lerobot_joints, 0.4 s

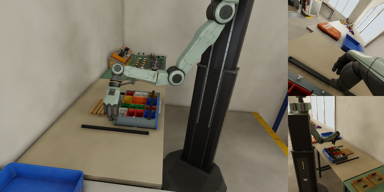R joints 48 25 77 35 -90 -69, 547 -330 95, -1 1 -100, 90 44 0, 23, tips 19 35 148, 31 77 150, 8 77 150, -13 48 79. Torso joints 752. Base. Camera 1176 304 653, -74 -52 -43, -59 81 4
{"j1.pos": 47.7, "j2.pos": 24.5, "j3.pos": 77.3, "j4.pos": 35.2, "j5.pos": -90.4, "j6.pos": -69.4, "grip.pos": 20, "thumb_x.pos": 19.3, "thumb_y.pos": 35.0, "thumb_z.pos": 148.1, "index_x.pos": 30.8, "index_y.pos": 77.3, "index_z.pos": 149.9, "middle_x.pos": 7.9, "middle_y.pos": 77.5, "middle_z.pos": 149.8, "ring_x.pos": -13.4, "ring_y.pos": 48.5, "ring_z.pos": 79.3, "t1.pos": 752.1, "forward.pos": 0.0, "left.pos": 0.0, "turn_left.pos": 0.0}

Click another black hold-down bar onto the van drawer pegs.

{"j1.pos": 46.9, "j2.pos": 26.5, "j3.pos": 73.1, "j4.pos": 36.1, "j5.pos": -89.6, "j6.pos": -72.5, "grip.pos": 20, "thumb_x.pos": 19.4, "thumb_y.pos": 34.8, "thumb_z.pos": 148.1, "index_x.pos": 30.7, "index_y.pos": 76.8, "index_z.pos": 149.9, "middle_x.pos": 7.9, "middle_y.pos": 77.0, "middle_z.pos": 149.8, "ring_x.pos": -13.4, "ring_y.pos": 48.5, "ring_z.pos": 79.4, "t1.pos": 752.0, "forward.pos": 0.0, "left.pos": 0.0, "turn_left.pos": 0.0}
